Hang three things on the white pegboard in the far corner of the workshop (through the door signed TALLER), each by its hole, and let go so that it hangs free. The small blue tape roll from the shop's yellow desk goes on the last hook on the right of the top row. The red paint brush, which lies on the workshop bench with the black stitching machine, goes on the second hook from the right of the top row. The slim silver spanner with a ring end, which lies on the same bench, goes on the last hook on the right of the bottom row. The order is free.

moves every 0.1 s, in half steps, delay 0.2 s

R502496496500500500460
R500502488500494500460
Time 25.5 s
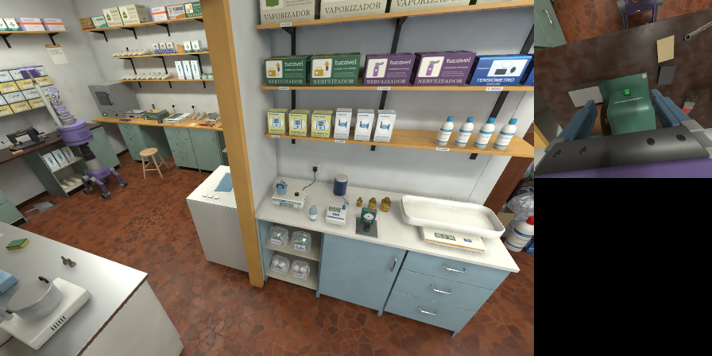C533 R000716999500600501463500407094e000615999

R499510477500484500460
R500518463501476498460
R499524452499468497500
R499526447499464497500
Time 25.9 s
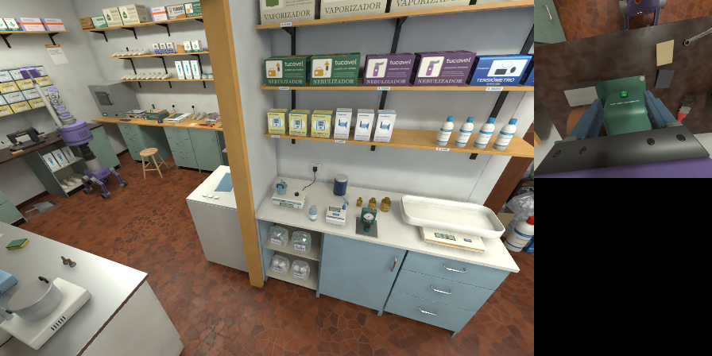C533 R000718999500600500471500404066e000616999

R500528445499462497500
R500528445498462499500
R500528445498462499500
R503528445498464499500
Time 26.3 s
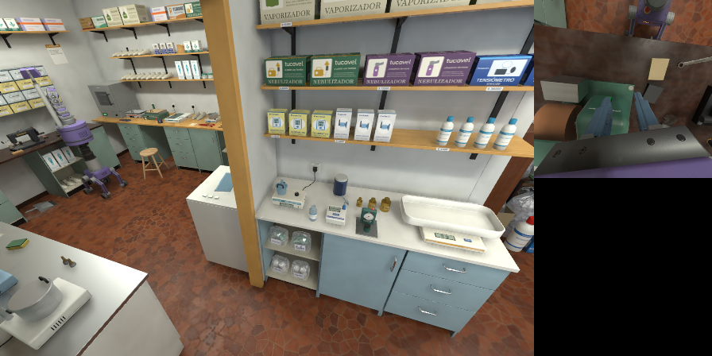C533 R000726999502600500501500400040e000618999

R502528446500464500500
R503528445500462500500
R504526443498462499500
R503524445498464499500
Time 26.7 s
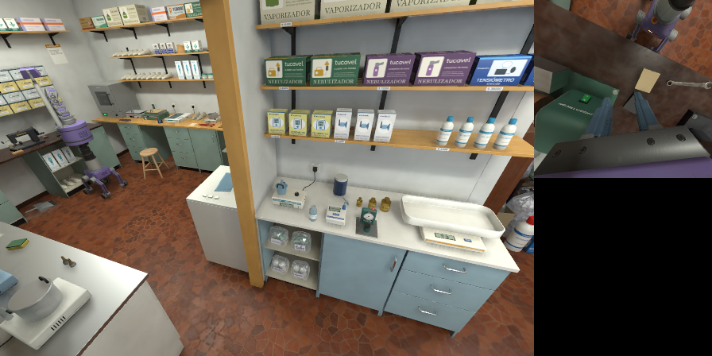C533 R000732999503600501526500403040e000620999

R505526446498464499500
R505528446498462499500
R503526445498462499500
R505524446498464499500
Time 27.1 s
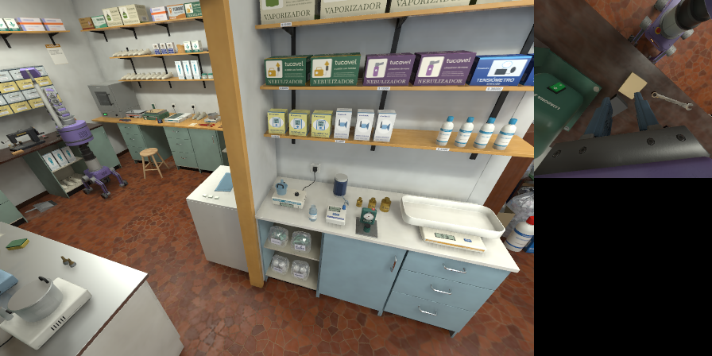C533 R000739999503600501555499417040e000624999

R506524447497464501500
R505524446497464501500
R505524446497464501500
R501524448497464501500
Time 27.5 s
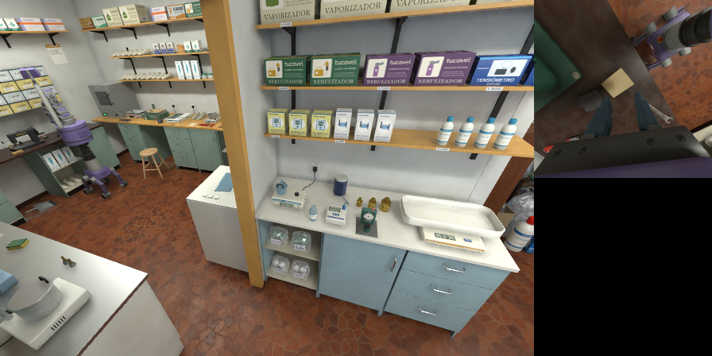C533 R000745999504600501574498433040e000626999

R501524448497462501500
R501524448499462502500
R498524449499462502500
R491524450498464504500
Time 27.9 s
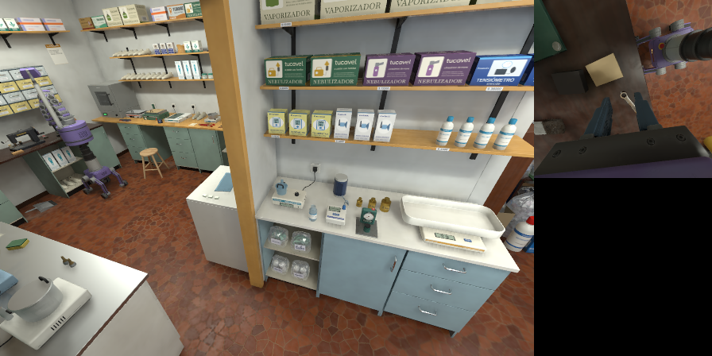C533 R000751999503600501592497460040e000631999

R487526449498464504500
R487524454498466504500
R487520461498470504500
R490514472498478504500
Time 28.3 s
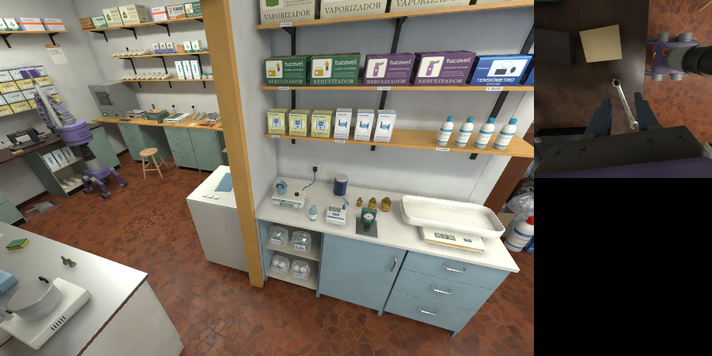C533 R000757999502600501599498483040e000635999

R495508484499486502500
R498504492
R499500497499498502500
hold
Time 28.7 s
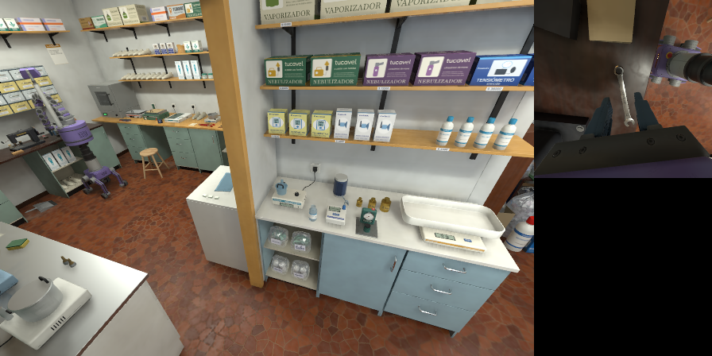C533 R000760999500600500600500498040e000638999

hold
R504496502500500500500
hold
hold
R502498501
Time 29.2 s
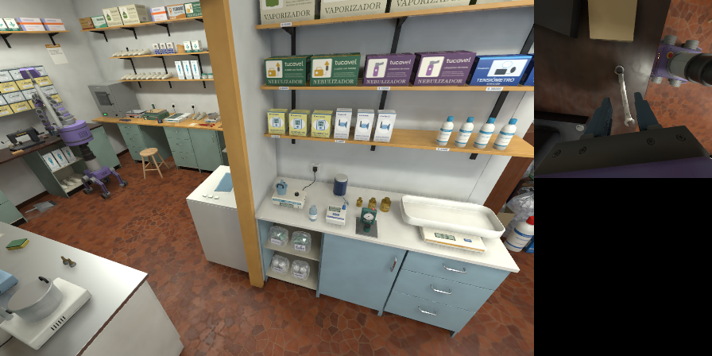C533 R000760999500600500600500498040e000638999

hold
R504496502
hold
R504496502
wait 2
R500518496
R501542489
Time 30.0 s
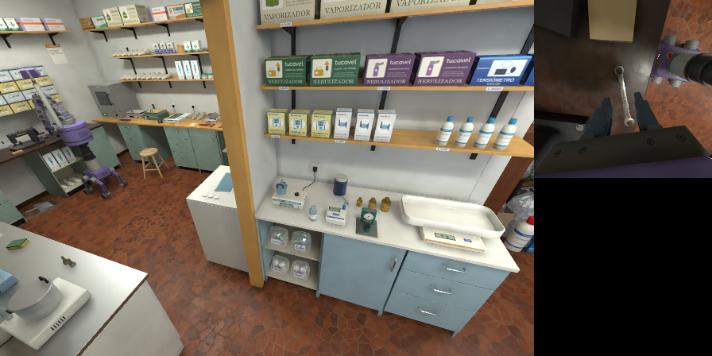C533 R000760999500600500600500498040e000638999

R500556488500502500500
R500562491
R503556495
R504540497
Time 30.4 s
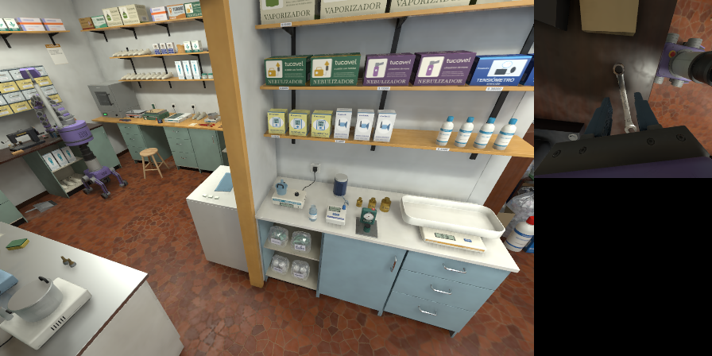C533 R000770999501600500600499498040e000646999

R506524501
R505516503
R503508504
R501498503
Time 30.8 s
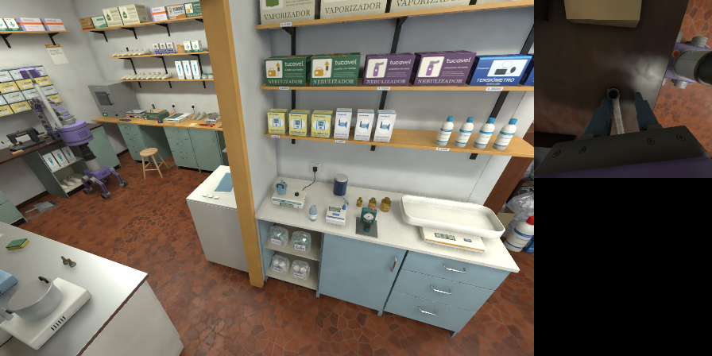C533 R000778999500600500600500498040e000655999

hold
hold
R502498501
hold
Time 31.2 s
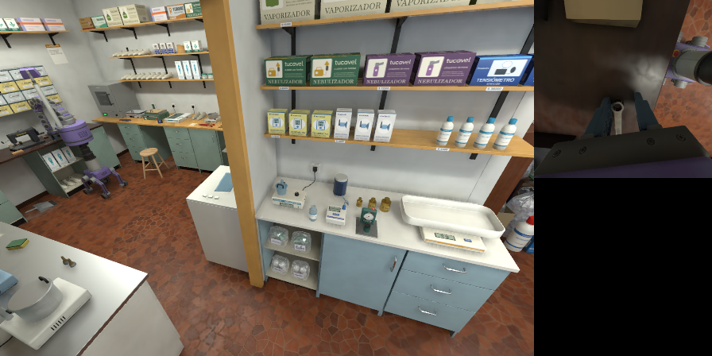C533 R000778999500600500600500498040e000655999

R502494501
R502480501
R499470493500504500500
R491470475500510500500
R485484460500514500500
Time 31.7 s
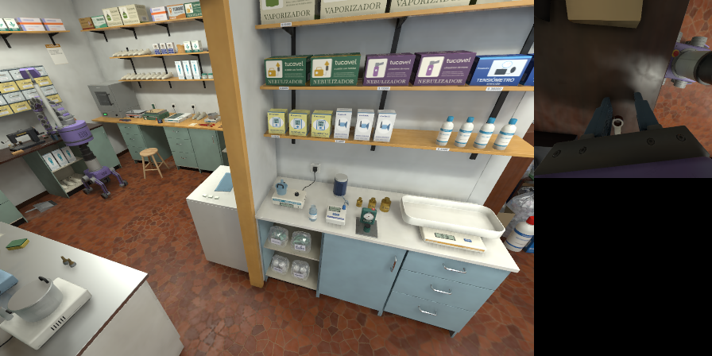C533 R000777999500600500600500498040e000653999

R485504457502514501500
R488518468502510501500
R494524485500506500500
R499522497
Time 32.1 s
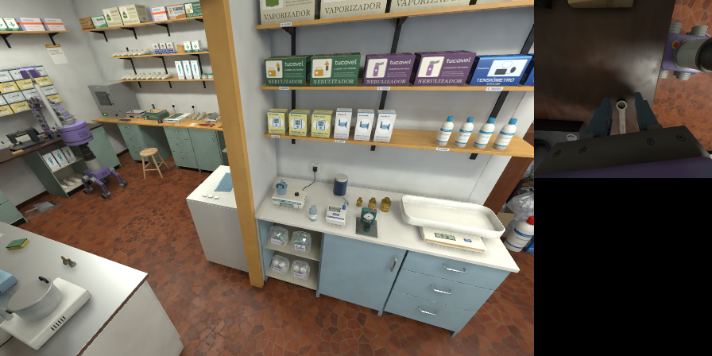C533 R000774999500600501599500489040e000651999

R501514503
R501508503
hold
R501508503
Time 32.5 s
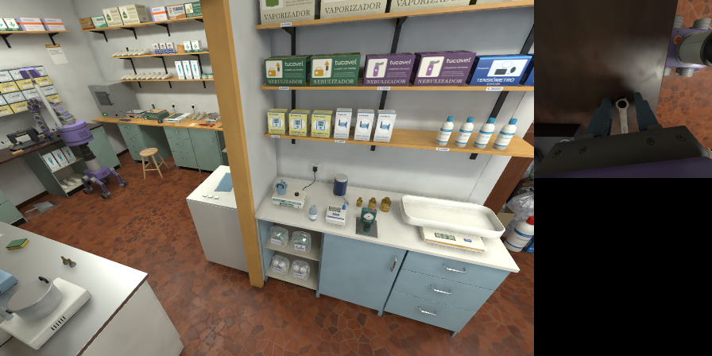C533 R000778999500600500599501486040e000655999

hold
hold
R501496503
R500484500
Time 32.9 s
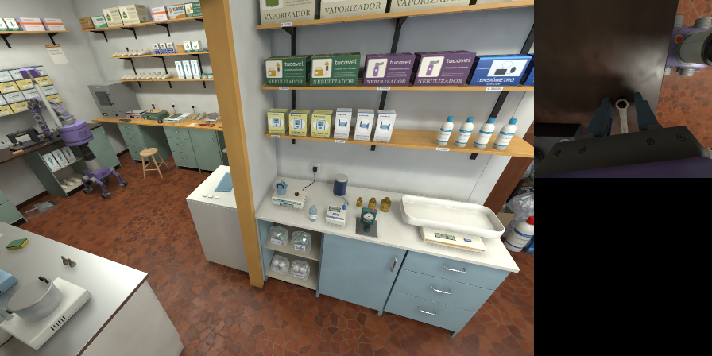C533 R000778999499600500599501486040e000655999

R497474485501504498500
R495472468500508500500
R489482453500512500500
R487494449500514500500
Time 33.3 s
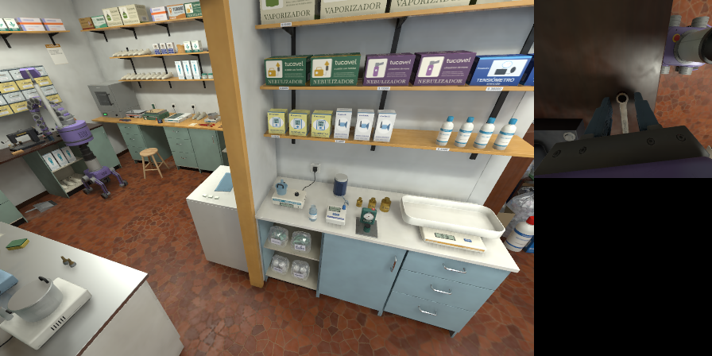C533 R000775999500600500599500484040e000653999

R490510460500510500500
R496522477500506500500
R500526491
R503522499
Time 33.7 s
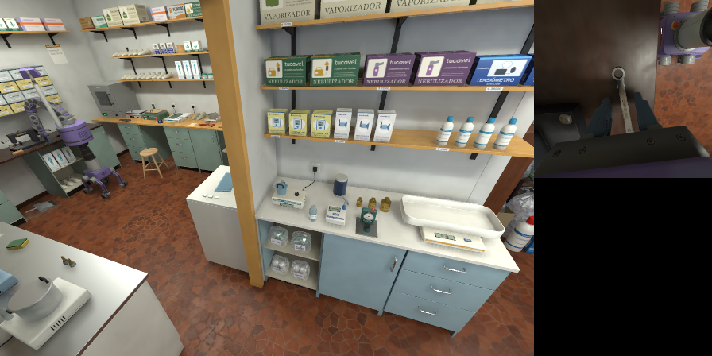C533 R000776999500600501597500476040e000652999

R504514502
R504518502
hold
hold
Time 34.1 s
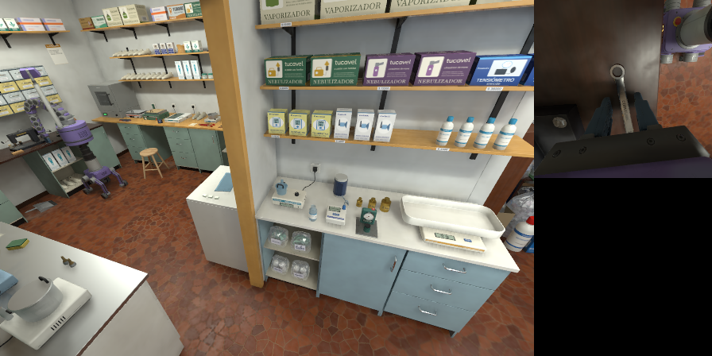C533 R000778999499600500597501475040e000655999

R504514502
R505510503501500498460
hold
R506508501
